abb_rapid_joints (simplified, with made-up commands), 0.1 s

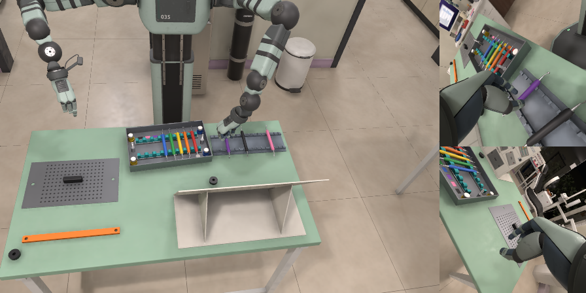R joints 158 102 25 120 60 10 -91, 414 -368 141, 0 0 -100, 94 33 0, 13, tips 12 21 104, 12 58 106, 5 37 62, -8 33 55. L joints 108 27 31 91 17 -24 -109, 482 175 48, 0 24 -97, -2 97 24, 7, tips 13 -25 105, 13 -53 105, 5 -36 62, -8 -34 55. Torso joints 833. Base. Camera 1339 -84 1048, -62 17 -77, 14 98 11
T_ROB_R: MoveAbsJ [157.5,102.4,25.4,120.0,60.1,10.4,-90.5], v10, fine, tool0;
T_ROB_R: g_MoveTo 13.3;
T_ROB_R: Set_thumb [12.4,21.3,104.4];
T_ROB_R: Set_index [12.4,57.8,105.7];
T_ROB_R: Set_middle [5.2,36.6,62.4];
T_ROB_R: Set_ring [-8.2,33.5,55.4];
T_ROB_L: MoveAbsJ [108.1,27.5,31.2,91.4,16.9,-23.9,-109.1], v10, fine, tool0;
T_ROB_L: g_MoveTo 7.0;
T_ROB_L: Set_thumb [12.5,-25.3,104.7];
T_ROB_L: Set_index [12.7,-53.4,105.1];
T_ROB_L: Set_middle [5.3,-36.4,62.1];
T_ROB_L: Set_ring [-8.0,-34.1,55.0];
Set_torso [833.4];
Set_base [0.0,0.0,0.0];

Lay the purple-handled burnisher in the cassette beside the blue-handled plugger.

T_ROB_R: MoveAbsJ [157.6,102.4,25.4,120.0,60.0,10.4,-90.5], v10, fine, tool0;
T_ROB_R: g_MoveTo 12.9;
T_ROB_R: Set_thumb [12.3,21.4,104.4];
T_ROB_R: Set_index [12.6,57.7,105.8];
T_ROB_R: Set_middle [5.1,36.7,62.6];
T_ROB_R: Set_ring [-8.1,33.5,54.7];
T_ROB_L: MoveAbsJ [105.9,26.8,31.0,89.8,15.9,-23.4,-109.5], v100, fine, tool0;
T_ROB_L: g_MoveTo 9.3;
T_ROB_L: Set_thumb [12.5,-23.3,104.7];
T_ROB_L: Set_index [12.7,-54.4,105.0];
T_ROB_L: Set_middle [5.3,-36.5,62.2];
T_ROB_L: Set_ring [-8.0,-34.0,54.5];
